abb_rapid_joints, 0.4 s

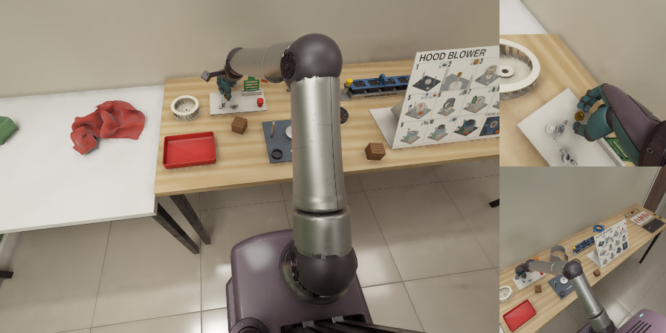R joints 1 53 18 70 -18 23 2, 730 149 23, 0 0 -100, 95 31 0, 29, tips 15 25 124, 24 69 126, 6 69 125, -10 40 66, -21 39 60. Torso joints 656. Base. Camera 11 145 646, 51 -7 -86, -13 -99 0
MoveAbsJ [0.6,52.5,18.4,69.7,-18.0,23.1,2.0], vmax, fine, tool0;
g_MoveTo 28.7;
Set_thumb [14.9,25.1,124.2];
Set_index [23.5,69.0,125.6];
Set_middle [6.0,68.7,125.4];
Set_ring [-9.7,40.2,66.1];
Set_little [-21.4,39.4,59.8];
Set_torso [655.6];
Set_base [0.0,0.0,0.0];

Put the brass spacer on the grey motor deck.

MoveAbsJ [0.7,52.6,18.5,69.6,-18.0,23.2,1.9], vmax, fine, tool0;
g_MoveTo 13.6;
Set_thumb [15.0,32.4,124.3];
Set_index [23.6,58.4,125.8];
Set_middle [6.0,60.1,125.5];
Set_ring [-10.3,40.2,66.2];
Set_little [-21.5,39.6,59.9];
Set_base [0.2,-0.2,0.0];
